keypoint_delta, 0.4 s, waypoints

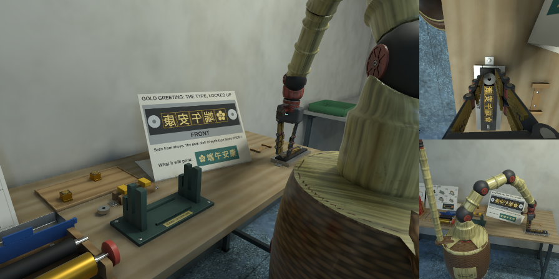R 322 370 1086, 0 100 0, -79 0 61, 27. Base. Camera 1229, 2 30 95, 100 -6 0

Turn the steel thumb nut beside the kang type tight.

R499500500463499494538499506 B500500500
